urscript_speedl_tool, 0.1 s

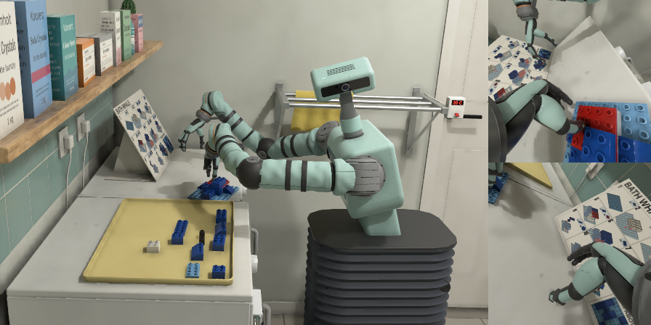R -182 600 2107, 1 100 0, -85 0 -53, 64, tips 13 1 104, 18 78 105, 3 78 105. L -94 632 1857, 0 100 0, 44 0 -90, 23, tips 12 -15 104, 13 -64 105, 5 -36 62. Base. Camera 1527, 1 30 95, 100 -4 0

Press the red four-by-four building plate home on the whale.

speedl(in_tool([0.003, -0.003, -0.002, 0.00, 0.00, 0.00]), a=5) # right
rq_move(51) # right
set_thumb([0.000, 0.000, 0.000]) # right
set_index([0.000, 0.000, 0.000]) # right
set_middle([0.000, 0.000, 0.000]) # right
speedl(in_tool([-0.003, 0.009, 0.032, 0.00, 0.00, 0.00]), a=5) # left
rq_move(185) # left
set_thumb([0.000, 0.000, 0.000]) # left
set_index([0.000, 0.000, 0.000]) # left
set_middle([0.000, 0.000, 0.000]) # left
set_base([0.000, 0.000, 0.00])
